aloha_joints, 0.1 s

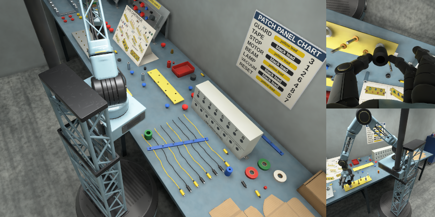R joints -64 43 -5 111 8 26 -39, 364 534 120, 0 0 -100, -4 100 0, 41, tips 0 -34 176, 30 94 176, 0 30 178, -30 94 176. Torso joints 673. Base. Camera -343 -671 1228, 49 43 -76, 71 -70 6
[-1.119, 0.745, -0.086, 1.940, 0.138, 0.457, -0.676, 0.27, 0.000, -0.034, 0.176, 0.030, 0.094, 0.176, 0.000, 0.030, 0.178, -0.030, 0.094, 0.176, 0.673, 0.000, 0.000, 0.000]

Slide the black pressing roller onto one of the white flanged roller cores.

[-1.115, 0.758, -0.082, 1.938, 0.138, 0.445, -0.678, 0.17, 0.000, -0.023, 0.173, 0.030, 0.094, 0.176, 0.000, 0.014, 0.173, -0.030, 0.094, 0.176, 0.673, 0.000, 0.000, 0.000]
